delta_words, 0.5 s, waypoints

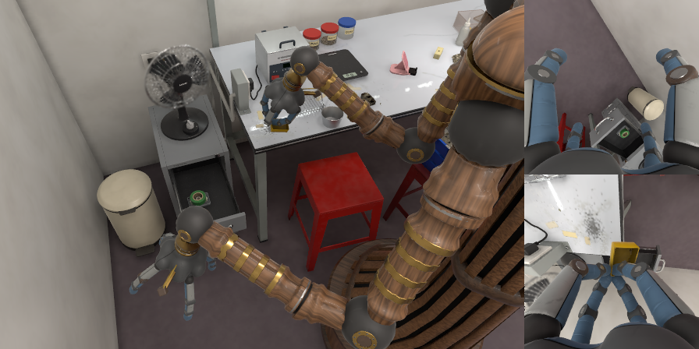R 17 891 1025, -32 93 19, -51 0 -86, 8, tips 0 -14 176, 12 0 178, 0 13 177, -10 0 178. L -255 987 489, -33 94 3, -85 -29 -44, 195, tips 0 110 179, 110 0 179, 0 -110 179, -110 0 179. Camera 1259, -1 76 66, 100 2 0

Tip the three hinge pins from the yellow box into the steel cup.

R right 90 up 13 away 79 tipaway 9 cw 4 close 8t502503499i481502488m505491495r511501494 L right 0
